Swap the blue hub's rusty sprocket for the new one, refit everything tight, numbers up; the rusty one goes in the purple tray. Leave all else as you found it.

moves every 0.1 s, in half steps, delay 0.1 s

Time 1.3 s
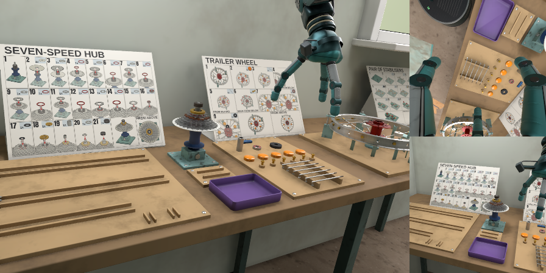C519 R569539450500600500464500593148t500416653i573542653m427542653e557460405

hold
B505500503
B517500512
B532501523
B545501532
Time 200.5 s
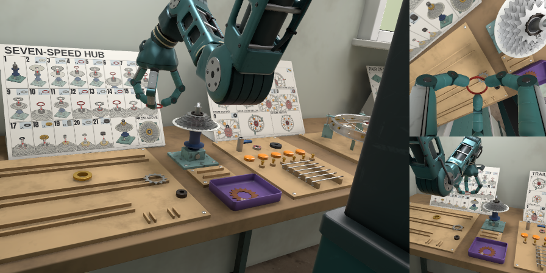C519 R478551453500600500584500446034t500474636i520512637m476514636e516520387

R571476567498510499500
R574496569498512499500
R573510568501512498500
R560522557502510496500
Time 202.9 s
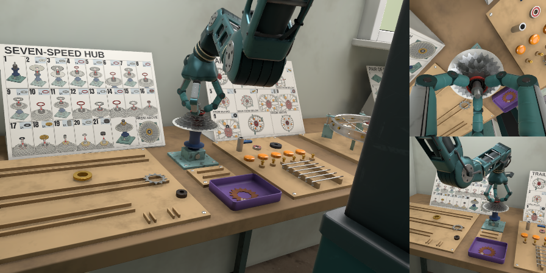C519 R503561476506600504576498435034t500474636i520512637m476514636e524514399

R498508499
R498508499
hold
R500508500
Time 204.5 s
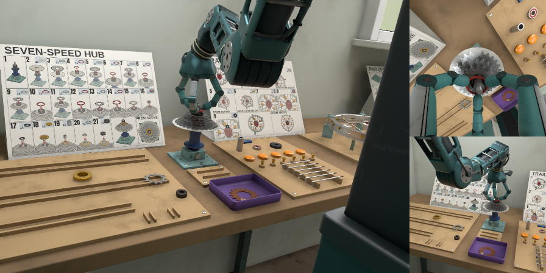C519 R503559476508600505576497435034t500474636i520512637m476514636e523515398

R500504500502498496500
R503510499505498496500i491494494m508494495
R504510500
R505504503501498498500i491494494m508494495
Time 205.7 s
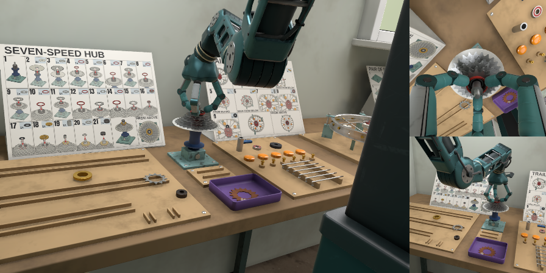C519 R503561476504600504576499435034t500474636i520512637m476514636e524515398

Ri491494494m508494495
Ri491494494m508494496
Ri491494494m508494496
Ri491494494m508494496
Rt500505498i493495496m506495497
Rt500502499i498498499m502498499
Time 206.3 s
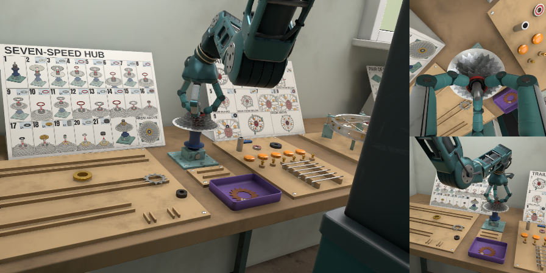C519 R503562476504600504576499435034t500474636i520512637m476514636e524515398

Rt500499500i501500500m499500500
Rt500498500i501501500m499501500
Rt500497500i502501500m498501500
Rt500497500i503502500m497502500
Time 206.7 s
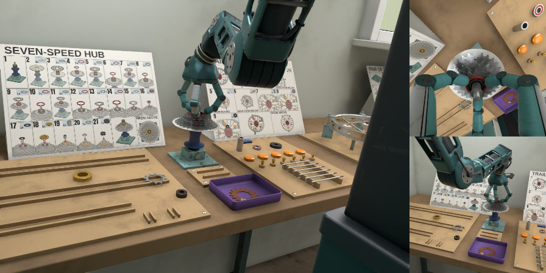C519 R504562476504600504576499435036t500473637i521512637m476514636e524515398

hold
hold
R498498499m498501501
R498486499
R500470500i502501500m500500501
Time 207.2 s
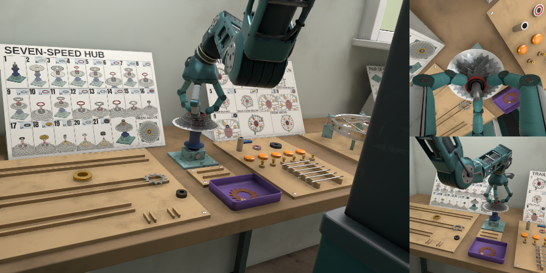C519 R504562476504600504576499435042t500470637i523513637m473516636e524515398

R500446500m502499500
R500430500
R500436500
R500458500
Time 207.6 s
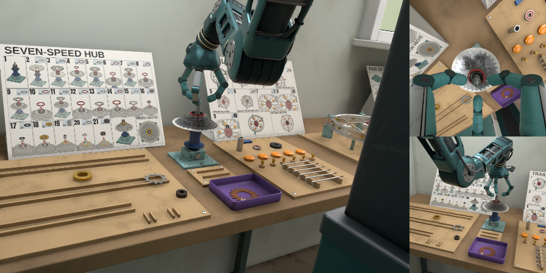C519 R504551476504600504576499435043t500470637i525514637m474515637e524513400

R500480500t500501500
hold
R500500500
hold
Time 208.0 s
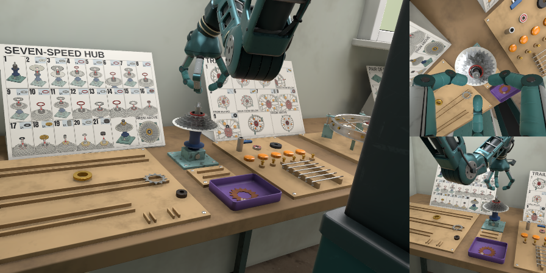C519 R504546476504600504576499435042t500471636i525515637m474515637e523512402

Rt500499500
Rt500493506i506503506m495503506
Rt500477515i520512515m480511515
Rt500462516i532518516m469518516
Rt500456509i536521509m464521509
Rt500468501i529517501m472516501
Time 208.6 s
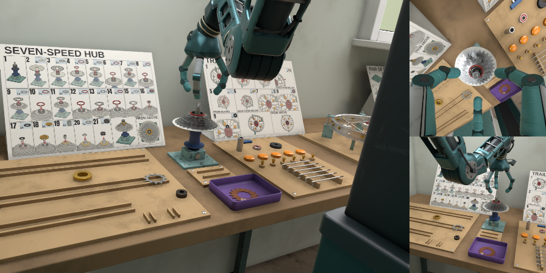C519 R504546476504600504576499435087t500447652i544526652m455526652e523512402

Rt500484498m484509498
hold
hold
R498500499t500506500i498499500m502499500
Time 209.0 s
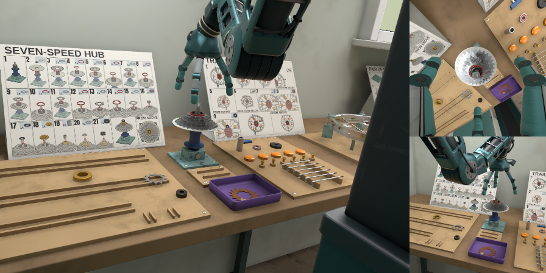C519 R504546476504600504576499435148t500416653i572542653m428541653e523512402

R497500496t500514500i493496500m507496500
R498500492500498500500i490494500m510494500
R495500488t500508499i491495499m509495499
R492502485t500505499i491495499m509495499
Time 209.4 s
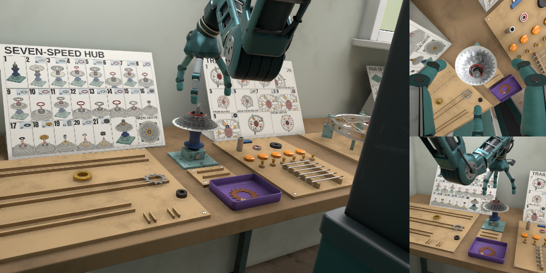C519 R503546475504600504577499436132t500428653i566538653m435538653e523512401

R491502482t500504500i491495500m510494500
R491504479497498501500t500505500i490494500m511494500
R488506476t500506500i490494500m511494500
R485510472500496500500t500507500i490494500m510494500
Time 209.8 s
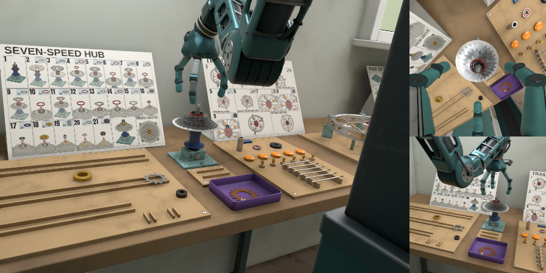C519 R502546472504600504577499436113t500433652i556532653m445532652e523514398

R485512469t500508500i490494500m511494500
R485516469500498500500t500508500i490494500m510494500
R485516469499498502500t500508500i490494500m510494500
R485518469497496501500t500508500i490494500m510494500
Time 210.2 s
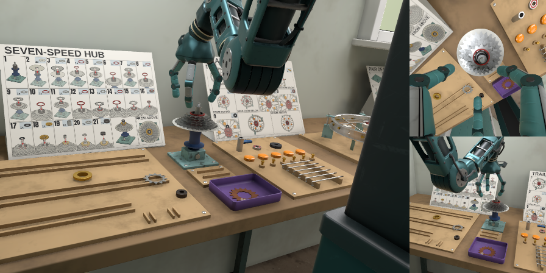C519 R498549465504600504578499438084t500444652i542524653m460523652e522518393

R485520469t500510500i491495500m504498500
R486522470t500512500i495497500m504497500
R486522470499498502500t500512500i496498500
R485522472t500501500
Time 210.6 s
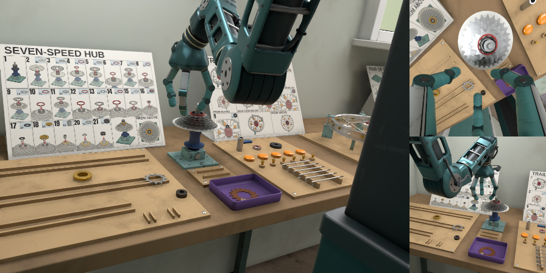C519 R495553459504600503579499439064t500454652i532519653m468519652e522520387

R485522472499496502500t500503499i492496498m508495498
R485524472t500505500i499500500m501500500
R487524473t500505499i496498499m503498499
R487524473500498500500t500500501i503502501m497502501
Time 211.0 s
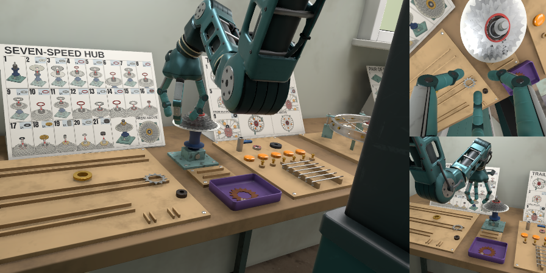C519 R492557453503600502581499441051t500461652i527515652m473516652e522523381

R487524473t500501501
R487526473499498502500
R487526473499498502500t500502500
R486526475499496502500
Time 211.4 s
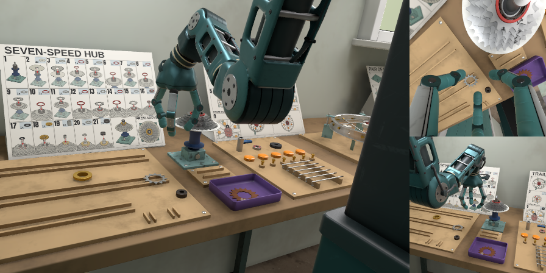C519 R489564446502600502582499442051t500465653i529517653m471517652e523525375

R488526476
R488526476499498502500
R487528473
R488526476499498502500
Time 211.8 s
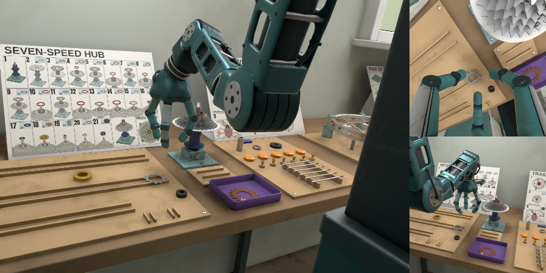C519 R487569441501600501583500444051t500466653i529517653m471517653e524526370

R488526476
R489524478499498502500
R491522479
R493518483500498500500
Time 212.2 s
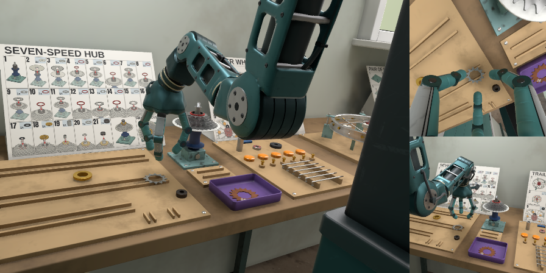C519 R484575436500600501583500445051t500466653i529517653m471517653e525527366

R494514486500498500500
R494512490
R496510491
R497506494
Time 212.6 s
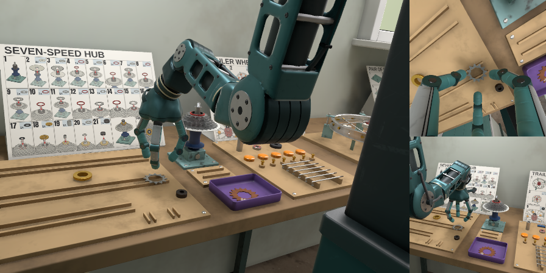C519 R482578433500600501584500446051t500466653i529517653m471517653e525528363

R497504496
hold
hold
hold
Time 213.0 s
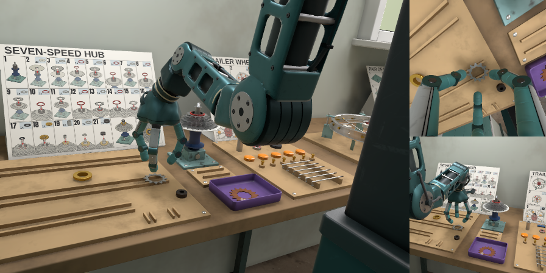C519 R482579432500600500584500446051t500466653i529517653m471517653e525528363

R500510500
R501520498500504500500
R501532498500506500500
R500538500500508500500
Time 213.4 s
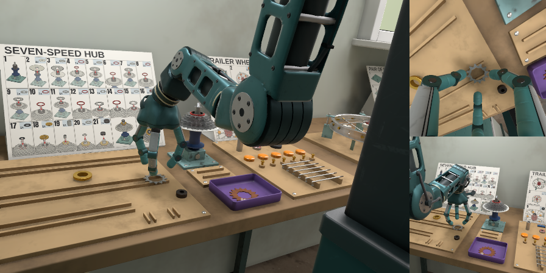C519 R482582431500600500583500444051t500466653i529517653m471517653e526528362

R501534498
R500524500
R500512500
hold
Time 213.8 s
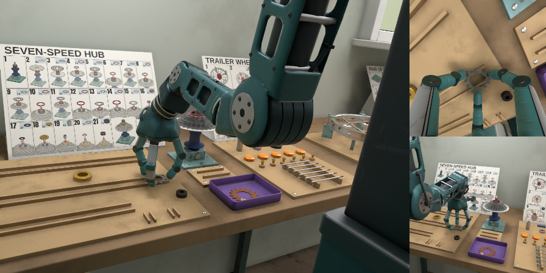C519 R482588431500600500581500442051t500466653i529517653m470517653e526528362

hold
Rt500506500i495497500m505497500
Rt500512500i490494500m510494500
Rt500503499i496498499m504498499
Rt500504498i493496497m507496497
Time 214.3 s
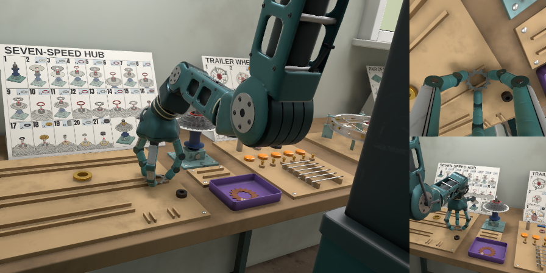C519 R482588431500600500581500442045t500470653i527515653m473516653e526528362

hold
Rt500506498i492495497m508496497
Rt500506499i492495498m508496498
R500500500t500505498i491495497m509495497
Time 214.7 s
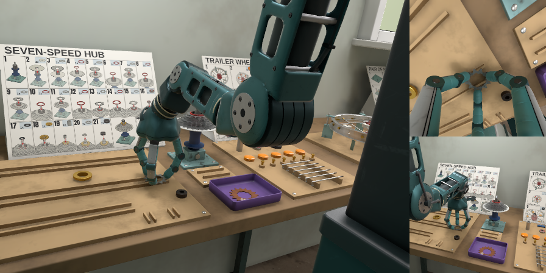C519 R482588431500600501581500442037t500474651i524514652m476514651e526528362

R500492500t500505498i490494496m510494496
R500480500t500506498i489494496m511494496
R500470500t500507498i488493495m512493495
R500468500t500508497i487492494
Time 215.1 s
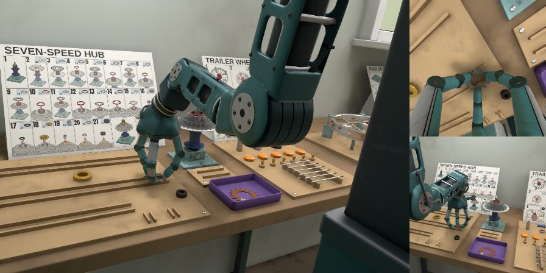C519 R482586431500600500581500442036t500476651i523513652m476514652e526528362

R500476500m513493495
R500488500
hold
hold
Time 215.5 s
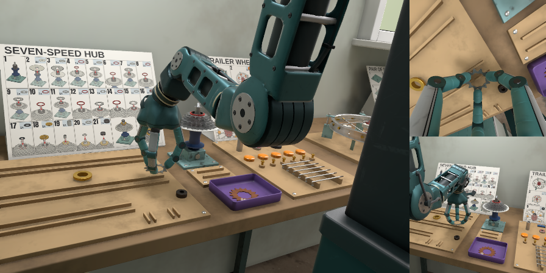C519 R482581431500600500581500442035t500476651i523513652m477514652e526528362

R502490508500502500500
R509478518
R516460533500504500500
R522444548500506500500
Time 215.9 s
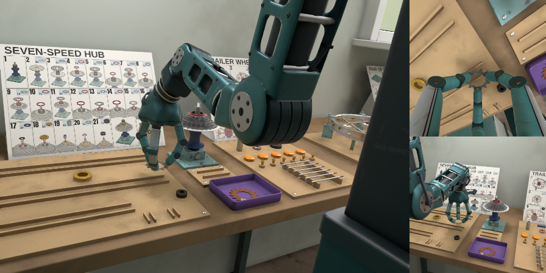C519 R483579433500600500581500441035t500476651i523513652m477514652e525528363

R525430559500506500500
R528426562498506499500
R530424563498508499500
R531424566500508500500
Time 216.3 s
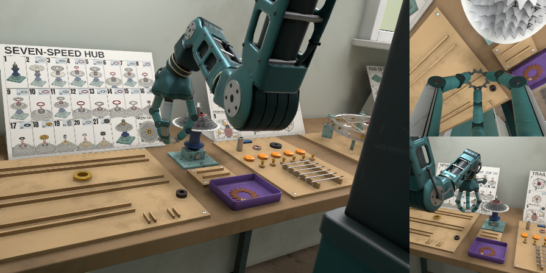C519 R488565445500600500578500438035t500476651i523513652m477514652e523526374

R531428569500508500500
R533434570500508500500
R533444570500508500500
R531458569501508498500
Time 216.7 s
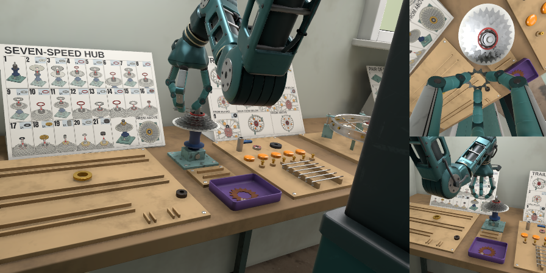C519 R495550459500600500574500433035t500476651i523513652m477514652e522520389

R530484563501508498500
R526508554501508498500
R515534535503504495500
R505548516506502494500
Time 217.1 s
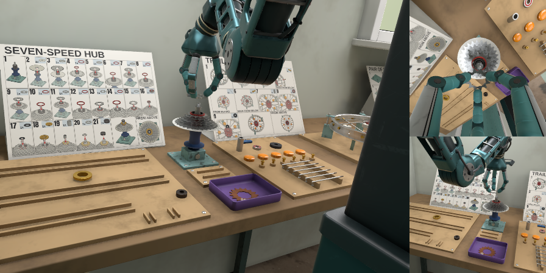C519 R501546473500600500570500429035t500476651i523513652m477514652e523513400

R501546503505500496500
R501532498505500496500
R499518497
hold
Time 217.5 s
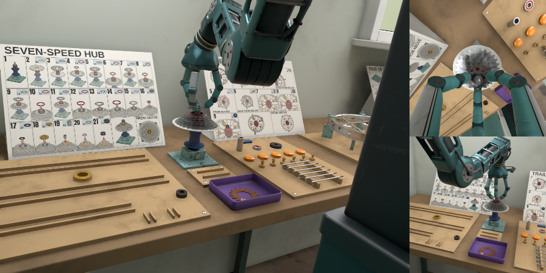C519 R502554475504600502570499428035t500476651i523513652m477514652e523514398

hold
hold
R499506502
R501512503
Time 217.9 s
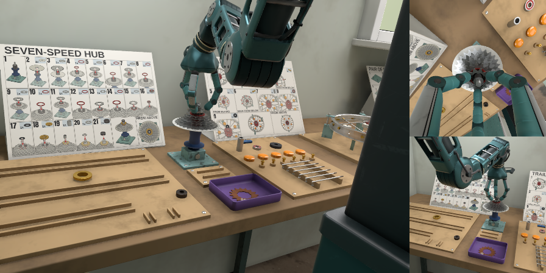C519 R502555475505600503570499428035t500476651i523513652m477514652e523515398

R503508504500498500500
R505504503
R505500503499500502500
R505500503499504502500
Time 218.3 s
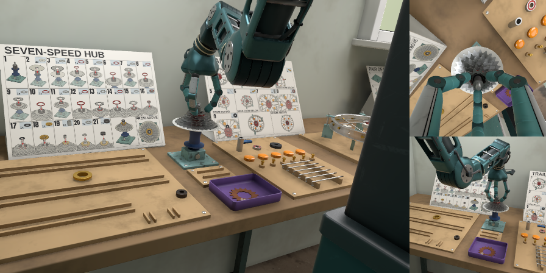C519 R503557476504600503570499429035t500476651i523513652m477514652e523514398

R504502502498502504500
R504504502497500505500
R502504501497498505500
R499504502498498504500
